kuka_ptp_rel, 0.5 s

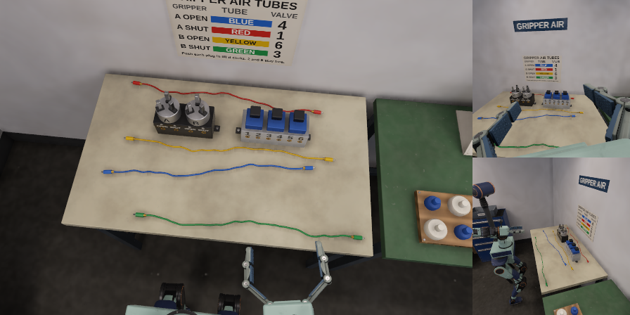R joints -8 -74 -59 138 9 38 101, 265 -228 408, 98 11 -16, 15 -96 24, 138. Torso joints 355. Base. Camera 141 -130 1186, 38 3 -92, 11 -99 1

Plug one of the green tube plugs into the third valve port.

PTP_REL {A1 -1.08, A2 10.27, A3 -1.11, A4 -5.89, A5 -6.07, A6 2.18, A7 -12.74}
SET_torso({t1 1.6})
